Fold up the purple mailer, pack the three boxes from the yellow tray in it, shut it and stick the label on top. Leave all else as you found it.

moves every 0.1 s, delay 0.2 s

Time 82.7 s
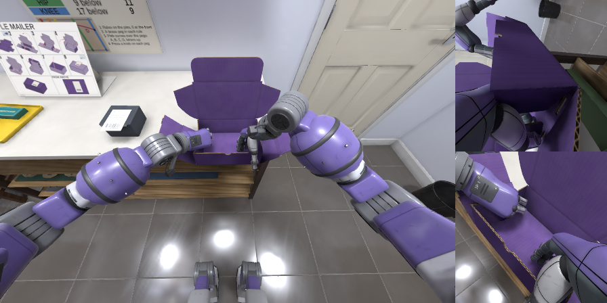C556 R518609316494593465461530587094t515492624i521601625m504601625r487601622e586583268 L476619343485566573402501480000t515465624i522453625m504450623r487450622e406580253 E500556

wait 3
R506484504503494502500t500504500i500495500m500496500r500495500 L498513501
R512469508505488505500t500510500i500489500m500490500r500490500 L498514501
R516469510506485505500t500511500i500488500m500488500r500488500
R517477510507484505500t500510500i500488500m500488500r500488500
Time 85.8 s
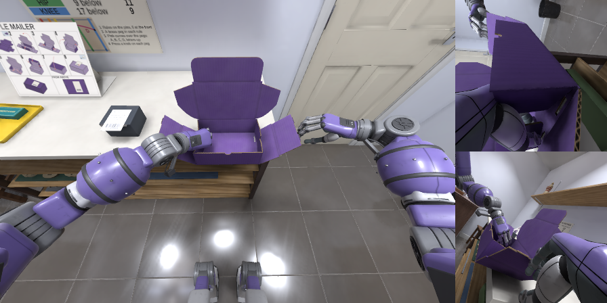C556 R569603333444581521424441528025t515527625i521566626m504566625r488568622e603582248 L476619343486566573402501480000t515465625i521453625m504450623r487451622e406581253 E500556

R484493501501497503500
R468487501502493507500
R461487502502490508500
R464491503502490507500
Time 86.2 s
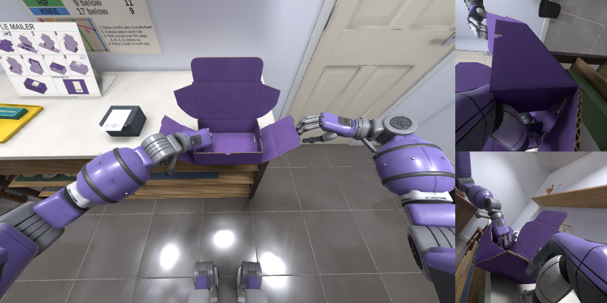C556 R562600332440578519426437523025t515527625i521566626m504566625r488568622e601583250 L476619343485566573402501480000t515465625i521453625m504450623r487451622e406581253 E500556

R466493503502490506500
R468496503501491505500
R468499503500490504500m500501500
R470501504500490503500
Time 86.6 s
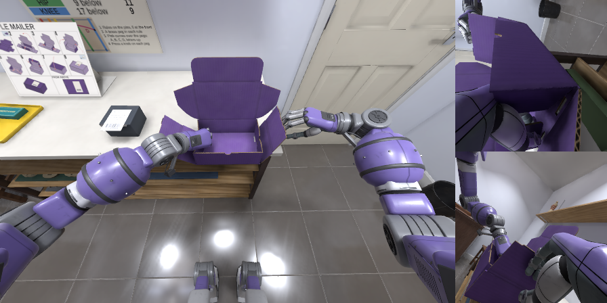C556 R546596333430571511430430510025t515527625i521566626m504566625r488568622e594585256 L476619343485566573402501480000t515465625i521453625m504450623r487451622e406581253 E500556

R473503503500491503500
R476506503500493502500
R482509503500493502500
R486512503500493502500
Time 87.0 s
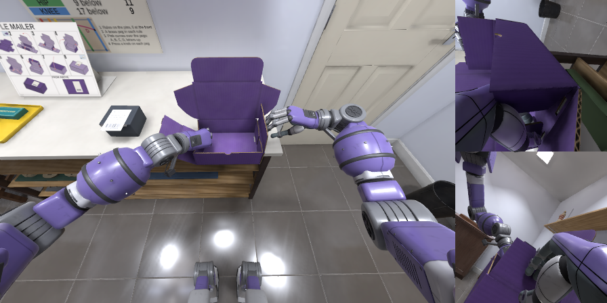C556 R536597333427568503432427503025t515526625i521566625m504567625r488568622e588586263 L476619343485566573402501480000t515465625i521453625m504450623r487451622e406581253 E500556

R490515502i501502500
R492517501
R496517501
R498516501500500497500m500498500
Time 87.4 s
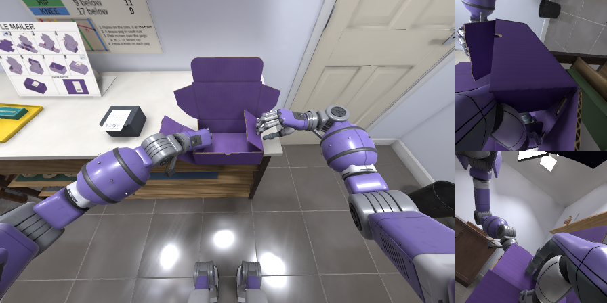C556 R532601333425567498433425498027t515526625i521568626m504568625r488568622e583586266 L476619343485566573402501480000t515465625i521453625m504450623r487451622e406581253 E500556

R499516501500500495500i500499500
R500515501499500494500i499498500m500495499
R498513501499501489500t500501500m501494499
R496511502500501483500i499496499m501494498e511496499
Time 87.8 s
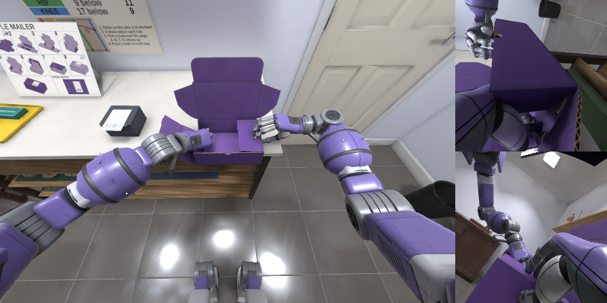C556 R531606333428570498430428498028t515526625i521569626m504570626r488568622e583586266 L476619343486566574402501480000t515465625i521453625m504450623r487451622e406581253 E500556

R495510501500500479500m501494499
R495511501499500478500i500496499r500499500
R495511501499500478500i500496499
R495510501500501479500t499500499m499495499
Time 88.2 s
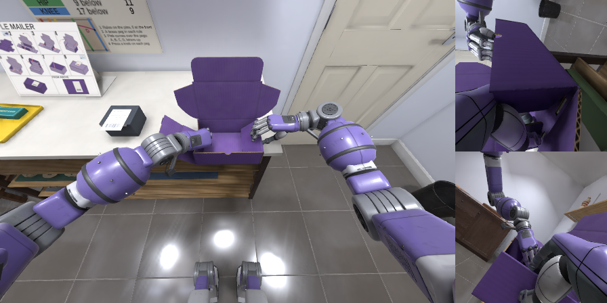C556 R530609333448586499414448497026t515527625i521568625m505567625r488568622e587584267 L476618343486566573402501480000t515465625i521453625m504450623r487451622e406581254 E500556

R496510501500501479500i500497500
R496511501500501479500
R497511501500500479500t500501500
R497510501500500480500m500498499
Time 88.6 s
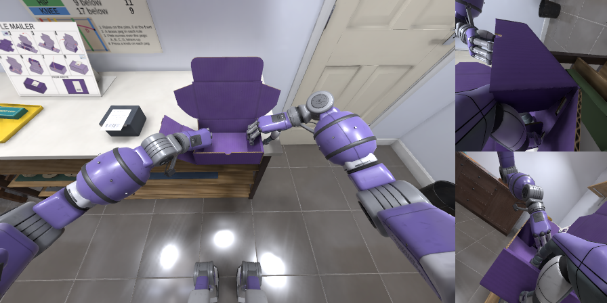C556 R529612333475597500403475497024t514526624i521565625m504565625r488567622e588581270 L476618343485566573402501480000t515465625i521453625m504450623r487451622e406581253 E500556

R498506501500500487500t500502500m500499500
Ri501500500
Rt501502500m501500500
Rm501501500
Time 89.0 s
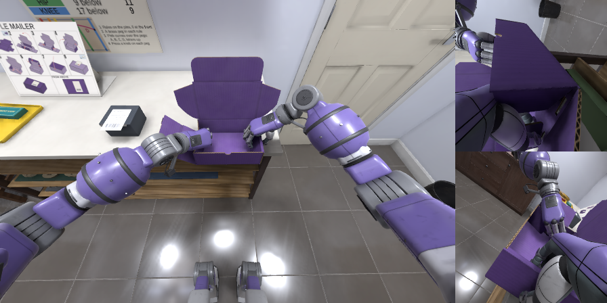C556 R529615333494600500400494497024t514526624i521565625m504565625r488567622e587579273 L476618343486566573402501480000t515465625i521453625m504450623r487451622e406581253 E500556

R501503501500500499500t501507499i500496499m501498500r500497500
R502505501500500496500t502524493i499486496m500493498r500493500
R503506501500500493500t504538483i498477491m500488495
R504506501t505541479i498474489m500486494r501493498
R506506501499500499500t505541479m500486495r501492497
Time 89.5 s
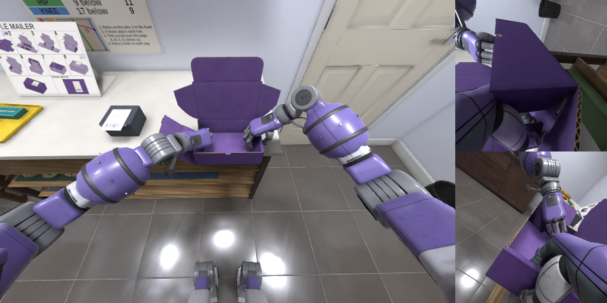C556 R529615333498600501400498497020t515529624i521565625m504565625r487564622e587578273 L476618343486566574402501480000t515465625i521453625m504450623r487451622e406581253 E500556

R508505502499501505500t506540479
R507503502499501509500t507537480r500495498
R504500502500500512500t506532482i503481492m501491497r500497499
R505499502500501512500
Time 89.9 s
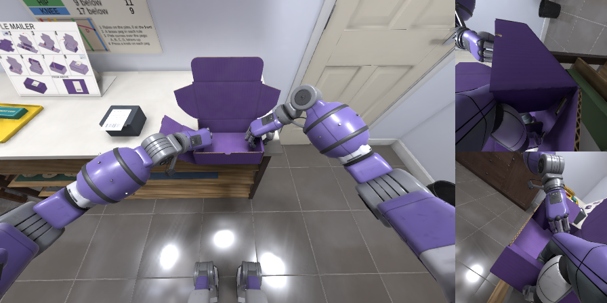C556 R531616333496600500400496497003t514539621i516557622m504558622r488558620e588579272 L476618343485566573402501480000t515465625i521453625m504450623r487451622e406580253 E500556

R504499502500501511500t505532483i501478491m501489496
R504499501499500508500
R503499501500500505500m500488495r500495498
R501500501500500501500i499476488m500487494
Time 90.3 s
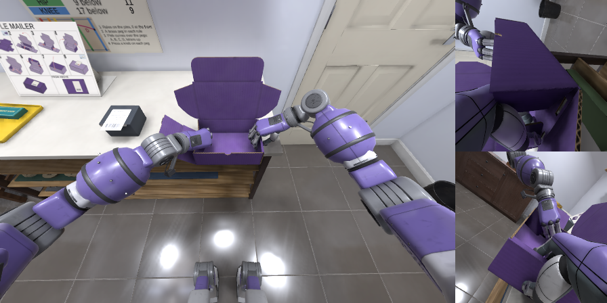C556 R532615333481598500402481497003t516540621i523558624m504558624r488559621e589580269 L476618343486566574402501480000t515465625i521453625m504450623r487451622e406580253 E500556

R500501502500501495500
R499502502500501489500
R499503502500501485500
R499503502500500484500
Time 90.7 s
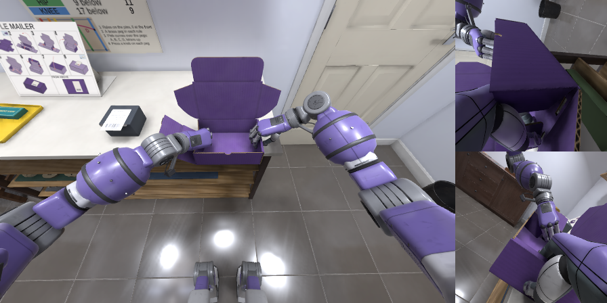C556 R532615333482598499402482497003t515540621i520558624m503558624r487559621e589580270 L476618343486566574402501480000t515465625i521453625m504450623r487451622e406580253 E500556

R500504502500500489500
hold
hold
R500501502500500500500
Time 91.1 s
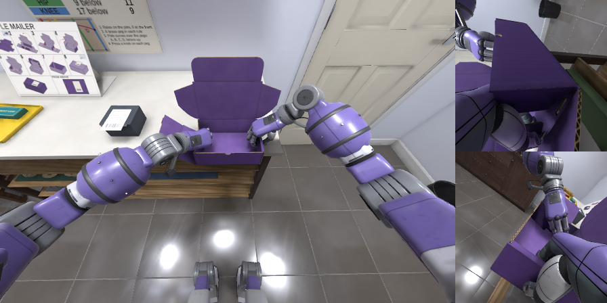C556 R531615333499600500400499497003t515539622i520557624m503558624r487558620e588578273 L476618343486566574402501480000t515465625i521453625m504450623r487451622e406581254 E500556

hold
hold
hold
R500501501500500500500t504532483i500478490r501495498
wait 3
Rt503532483m502490495
Rt501516494i500490496m501495498r500498499
Rt500499500i500501500m499500500r500501500
Rm499501500
Rt500499500i500502500m500502500r500502500
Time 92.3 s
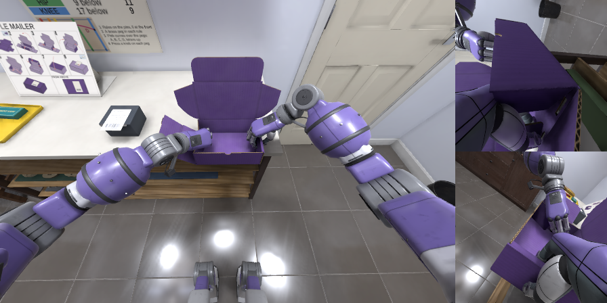C556 R531615333499600500400499496005t514538623i519557624m503557624r488558620e588578273 L476618343486566574402501480000t515465625i521453625m504450623r487451622e406580253 E500556

Rt500499500i500501500m500502500r500502500
Rt500497500i500503500m500503500r500503500
Rt500490500i500509500m500509500r500508501
Rt500490501i501511500m501509500r500508501
